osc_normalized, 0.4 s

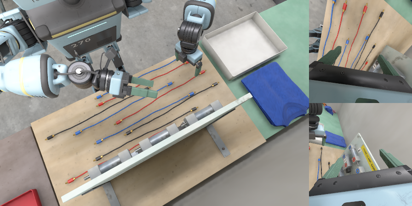R 550 91 1308, 55 81 -18, 58 -22 79, 110. L 446 335 1082, 16 7 -99, 96 23 17, 110. Base. Camera 744 -18 1853, -26 17 -95, 47 88 3

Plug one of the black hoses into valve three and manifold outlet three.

[-0.075, 0.101, -0.064, -0.163, -0.316, 0.282, -1.00, 0.000, 0.000, 0.000, 0.000, 0.000, 0.000, -1.00, 0.000, 0.000, 0.000]
